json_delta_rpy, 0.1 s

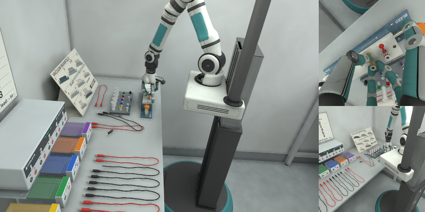R 399 -111 101, 2 -1 -100, 98 20 2, 13, tips 0 -14 145, 89 -29 145, 9 12 146, -9 12 146, -89 -29 145. Base. Camera 143 1178 843, 12 -84 -53, -98 -19 9

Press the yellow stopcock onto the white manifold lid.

{"arm": {"position": {"x": -0.2, "y": -0.1, "z": -3.2}, "grip": 0.00}}
